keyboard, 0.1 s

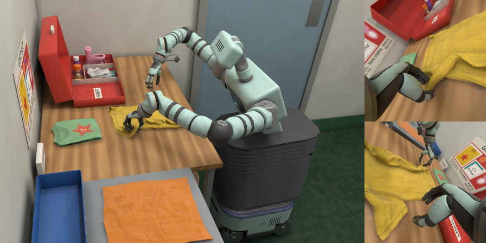R -81 801 1541, 0 100 0, -53 0 -85, 42, tips 12 12 104, 18 66 105, 3 67 105. L -141 863 1239, 0 100 0, 93 0 -37, 24, tips 13 -22 104, 18 -57 105, 3 -61 106. Base. Camera 1671, 4 55 84, 100 -7 0

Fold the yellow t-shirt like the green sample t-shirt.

L> f2 z2
